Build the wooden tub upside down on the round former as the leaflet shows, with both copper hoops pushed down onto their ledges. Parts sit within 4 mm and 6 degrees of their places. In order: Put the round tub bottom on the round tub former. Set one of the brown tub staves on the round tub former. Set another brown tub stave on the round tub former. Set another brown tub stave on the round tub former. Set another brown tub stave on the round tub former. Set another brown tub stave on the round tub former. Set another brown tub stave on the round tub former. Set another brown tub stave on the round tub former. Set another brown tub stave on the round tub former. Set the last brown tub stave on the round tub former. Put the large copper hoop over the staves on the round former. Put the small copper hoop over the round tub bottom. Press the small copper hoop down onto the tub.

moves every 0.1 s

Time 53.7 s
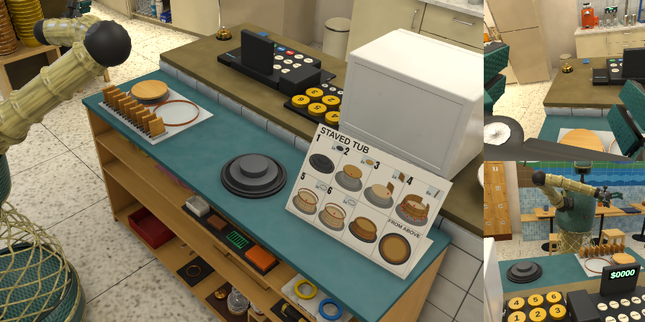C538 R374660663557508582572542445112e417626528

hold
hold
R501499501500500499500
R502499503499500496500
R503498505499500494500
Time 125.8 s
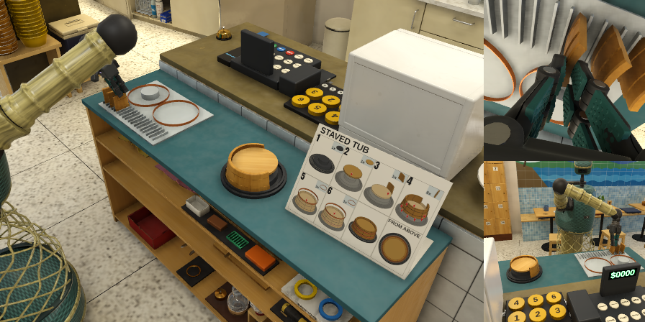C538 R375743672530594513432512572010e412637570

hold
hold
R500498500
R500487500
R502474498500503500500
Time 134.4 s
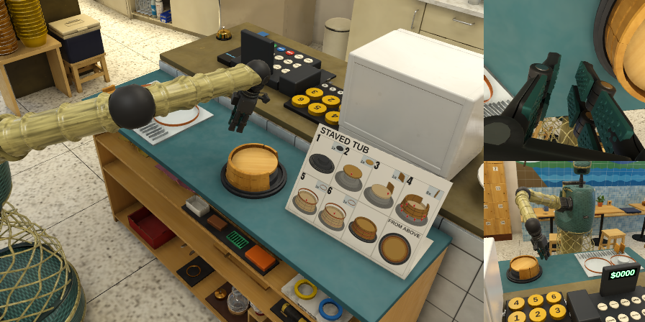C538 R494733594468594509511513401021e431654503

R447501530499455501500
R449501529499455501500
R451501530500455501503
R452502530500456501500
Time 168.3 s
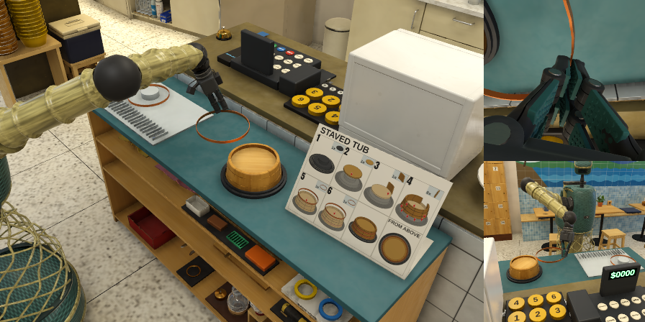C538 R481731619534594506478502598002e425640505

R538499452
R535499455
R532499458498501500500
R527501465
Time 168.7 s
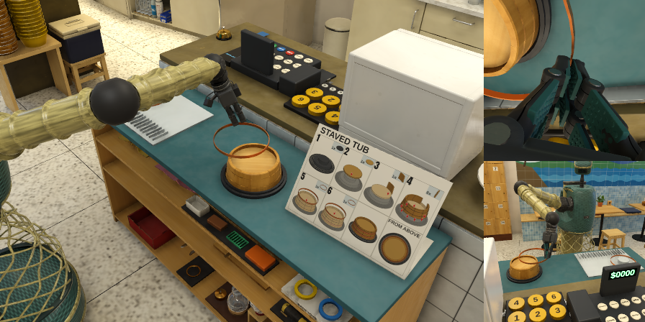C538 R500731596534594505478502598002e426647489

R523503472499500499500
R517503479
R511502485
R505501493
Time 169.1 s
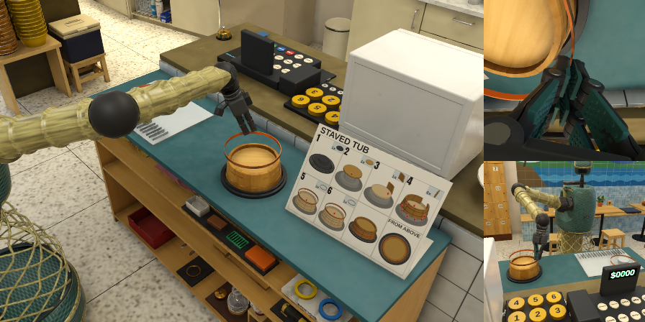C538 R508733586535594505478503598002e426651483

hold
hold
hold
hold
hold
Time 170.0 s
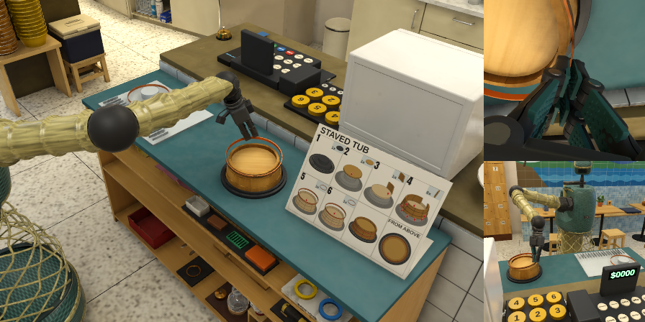C538 R509738583534593515479492597002e426657476

R499507501
hold
hold
R497499503500500501500
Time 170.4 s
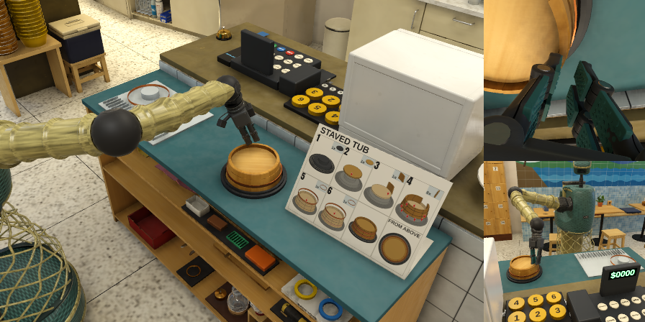C538 R509740583533593515479492597018e426657477

R496500506497500507500
R495501509493500513500
R494502513492499517500
R493505512492499518500
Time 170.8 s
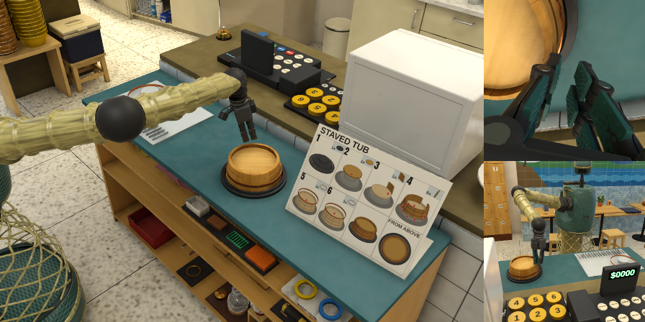C538 R507740587520598509479495598018e429655488

R495511508493499515500
R498518504495500510500
R499520501498500505500
R499517499
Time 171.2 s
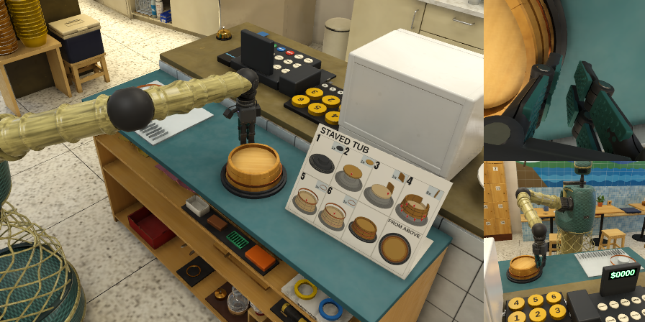C538 R506747590500600500479500598018e432657499

R499509498
hold
hold
hold
hold
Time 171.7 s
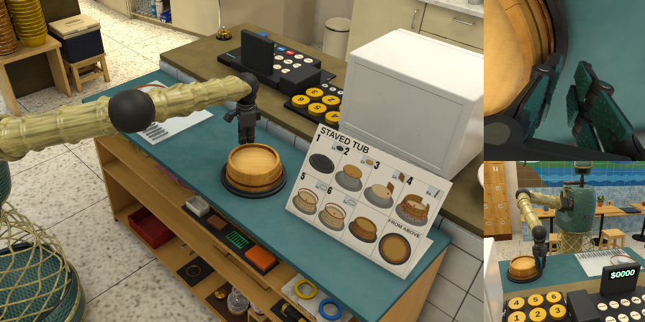C538 R506749589500600500478500598018e432658499

hold
R501504500
R502509500
R501510500
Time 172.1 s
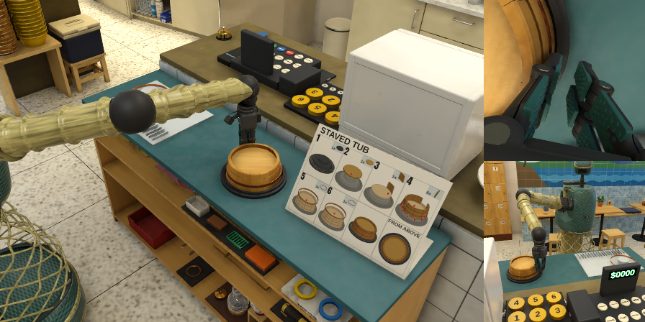C538 R506752589500600500479500598018e433659500

R500507500
hold
R499502500
hold
hold
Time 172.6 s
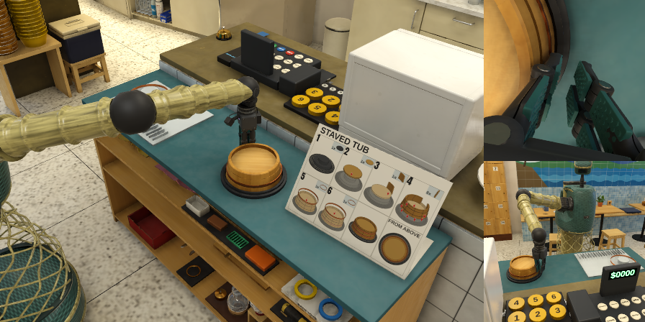C538 R506753589500600500478500598018e433660500

R499487502
R498471503e496486500
R496458506
R490456512500498499500
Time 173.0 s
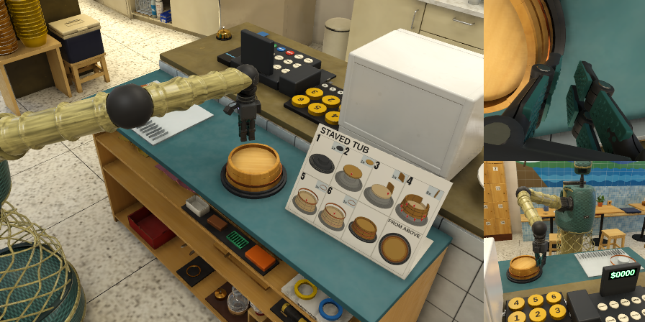C538 R505740591500600501478499598018e431655500

R476469525501495499500
R462484536503493499500
R455495541503491498500
R453498543503490498503
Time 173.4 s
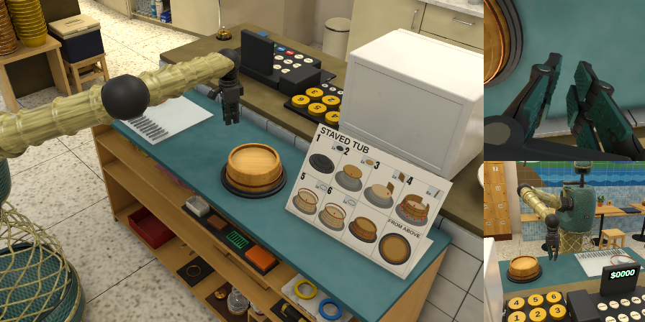C538 R489734607503600504467497594018e429649501

R452499544503490498503
R452499543504490498500e496487517
R452499543504490498500e496488519
R452499543503490498500e497491521
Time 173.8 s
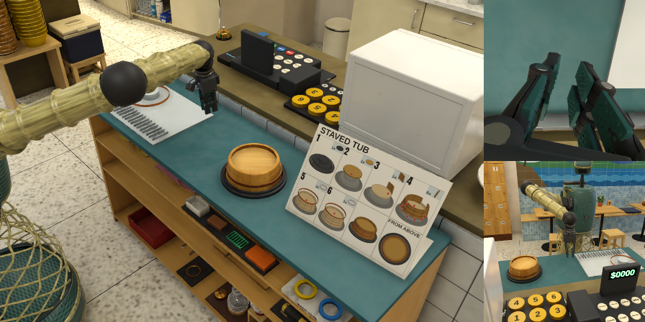C538 R468733626506599510453494588021e428644509

R452500544503490498500e497491524
R452499544503490498500e496490526
R452499543504491497500e494490528
R452499543504491497500e493490530
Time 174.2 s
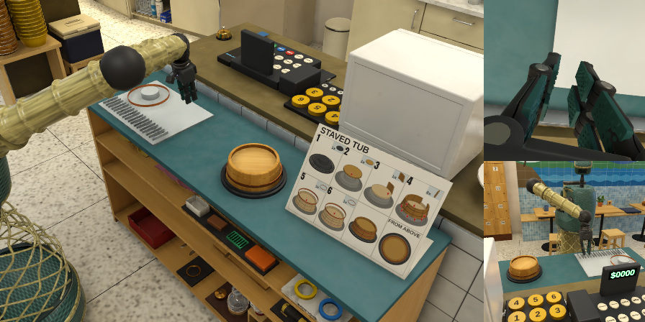C538 R449733643508599514442493581021e426639521

R453499542503490497500e493491532
R453499543503490497503e491490535
R452500543503490497500
R452499543503490497500
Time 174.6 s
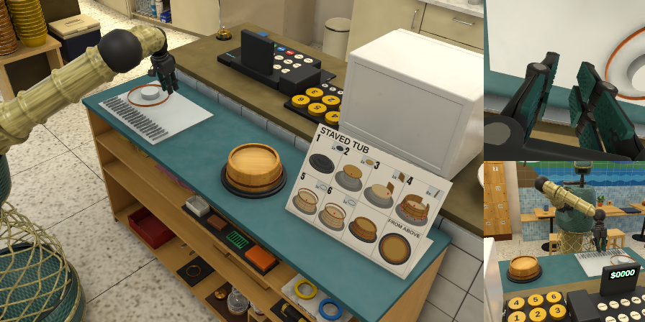C538 R426733664511597520428493569024e421635537

R452498542503491496500
R452499542503491496500
R452500542503490496500e482492541
R453500542503490496500e480493542
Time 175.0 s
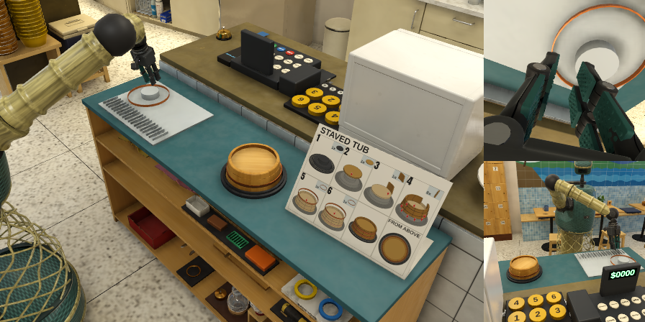C538 R405733683513596526419496558024e414632555

R452500542503491496500e478495542
R453503541503491496500e477497542
R458511538502492497500
R463521533502494497503
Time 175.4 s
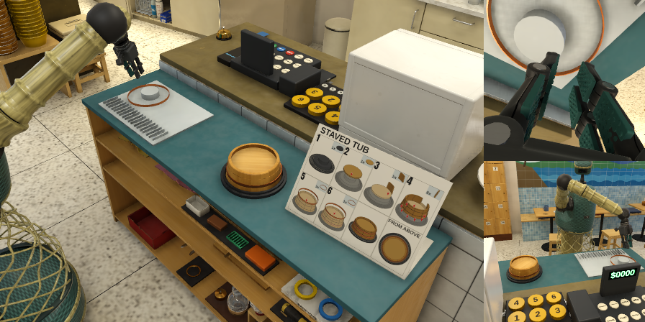C538 R385736700515594530412499547024e405631574

R472532525502496498500
R480538518501497499500
R489536511
R494529506
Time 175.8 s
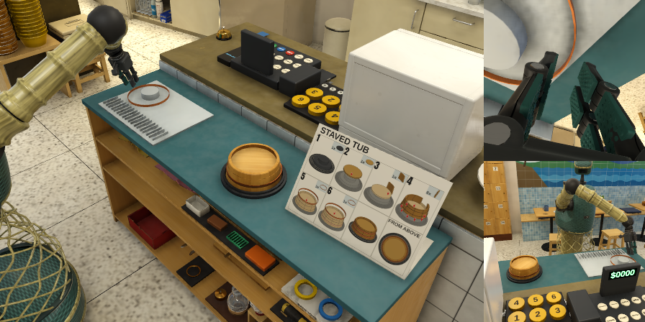C538 R377752707515594532410500544027e400637588

R498515502
R499504500
hold
hold
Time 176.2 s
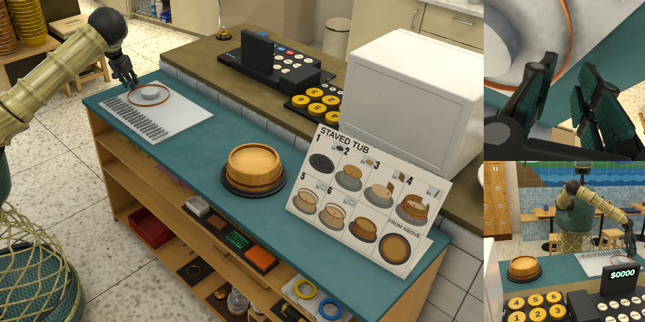C538 R376754708515593532410500544027e399639590

R501506502500500500496e497500504
R501511504500500500493e497504507
R502513504
R502512503500500499494
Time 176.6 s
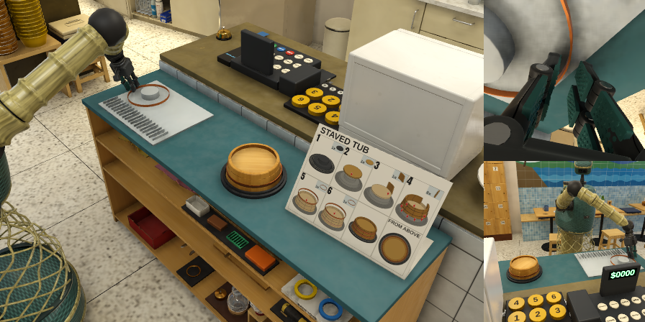C538 R377758709515594532410500544020e399641592

R501508502
R500505502500500500485
hold
hold
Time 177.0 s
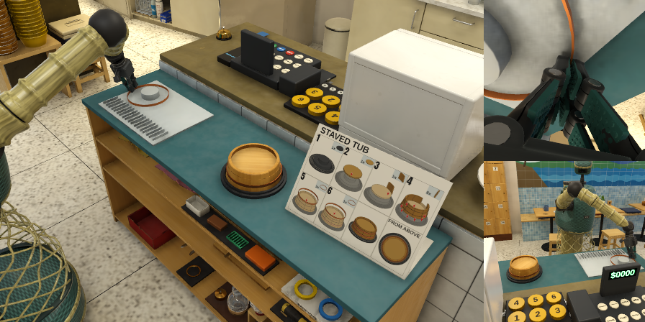C538 R377759710515594532410500544002e399642593

R502504501
R502502501
R502491501
R501476500
R499459499
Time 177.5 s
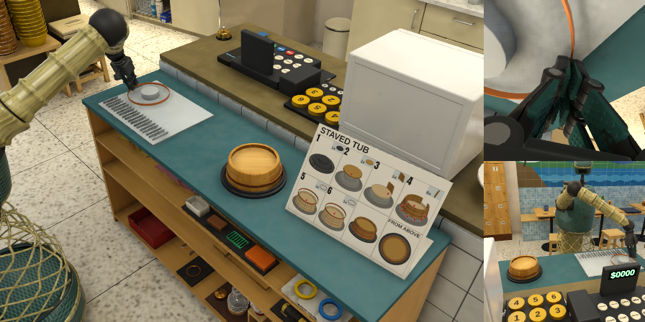C538 R378755710515593532410500544002e399640591

R500451498
R507450493500501500500
R516456485500503500500e504478474
R529470473500506500500e509481468
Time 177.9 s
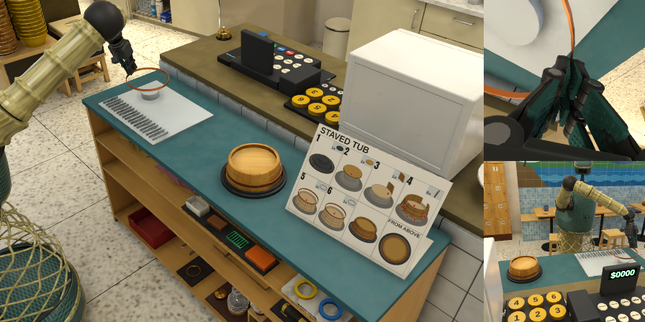C538 R381734706516593532411500546002e400631582

R539486463499508499500e515487463
R545496459499509499500e517492461
R546500457499509500500e517494460
R546499457499509500500
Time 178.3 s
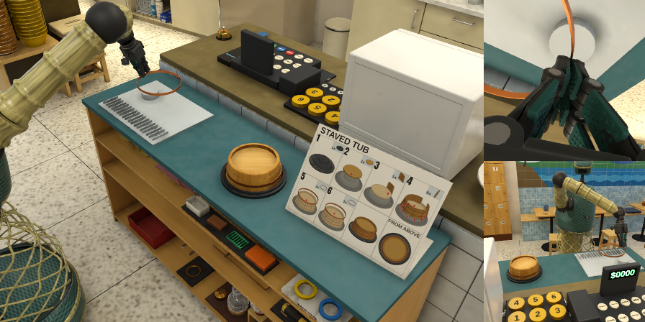C538 R400731689520593529418500557002e407627564

R546499457499510499500
R546500457499510499500
R546501456499510499500
R546499456499510499500
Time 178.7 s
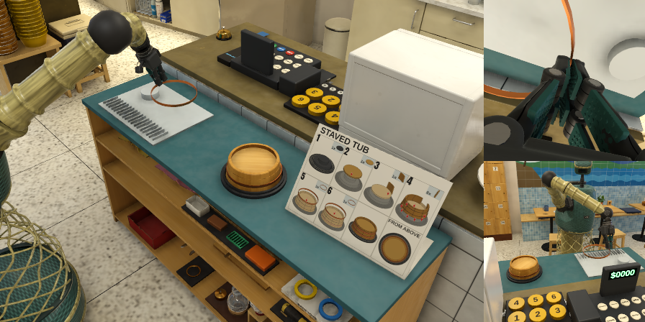C538 R420731670525593526427501569002e414627545

R545499456499509500500e509501462
R546500457499509500500
R546499457499510499500
R546499457499510499500
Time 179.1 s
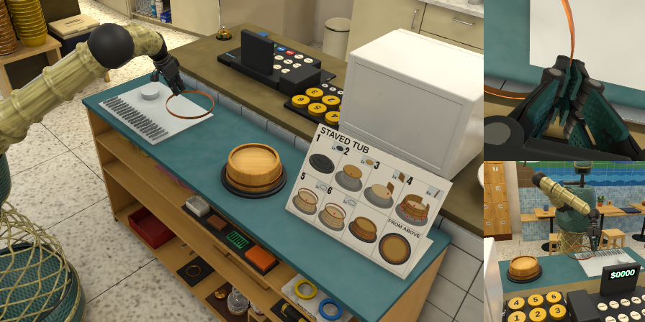C538 R438731653528594522436501577002e419628527

R545499457499509499500
R545499457499509499500
R545499457499510499500
R546499457499510499500
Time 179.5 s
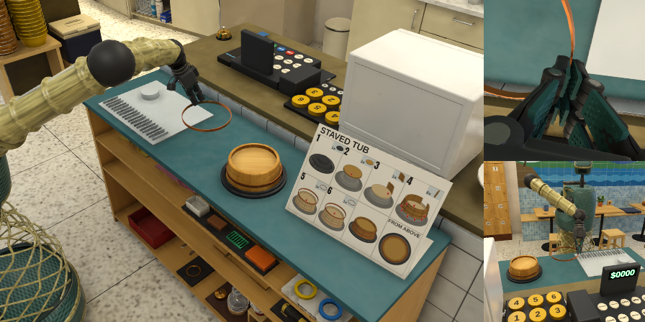C538 R461731631531594517450501586002e422633511

R546499457499510499500
R545499457499509499500
R545499457499509499500
R545498457499510499500
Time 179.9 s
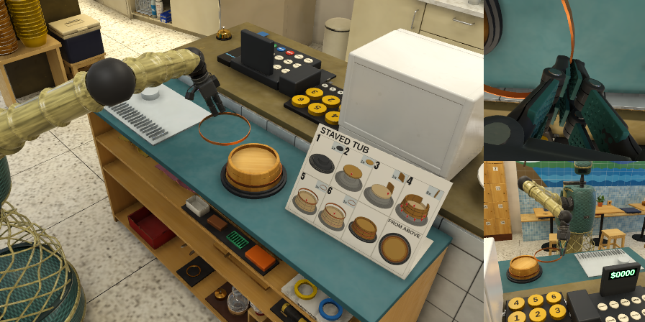C538 R479731614533593512461502592002e423638497

R545498458499510499500e501508482
R542499460499509499500e501507486
R538499464499508499500
R531500469499506499500
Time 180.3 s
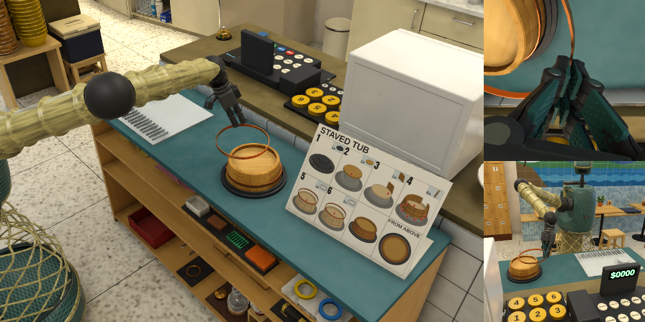C538 R500731594535593506475503597002e424642489

R525502475
R518503481499502499500
R512503486
R505501493
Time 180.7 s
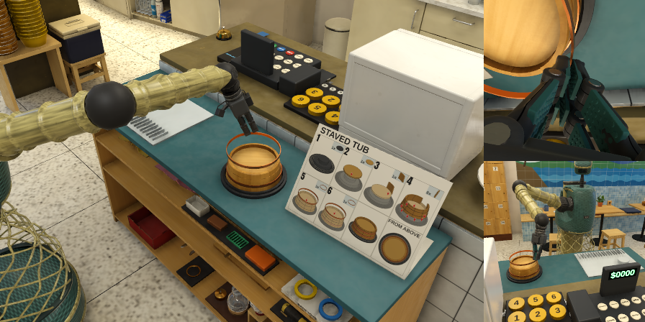C538 R509733584536593505479503598002e424646485

hold
R499498501
R499498501
hold
hold
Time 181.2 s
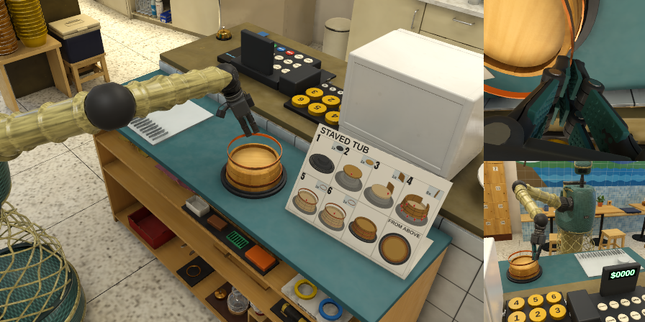C538 R510733584536593504479503598002e424646485

hold
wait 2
R498506500501500501500
R498514499503500501500
R499516499503500501500
